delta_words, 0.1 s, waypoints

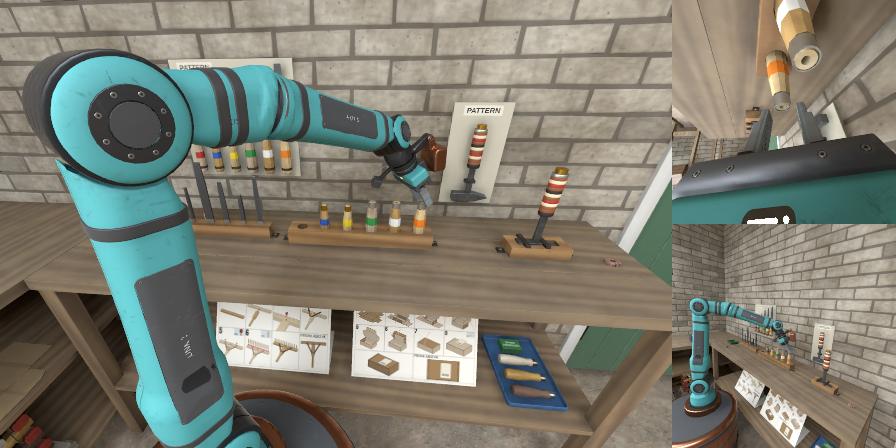R 240 357 768, 52 83 20, -36 0 93, 35. Camera 507, -1 49 87, 100 1 0

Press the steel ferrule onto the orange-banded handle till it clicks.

R up 6 tipnear 8 tipleft 21
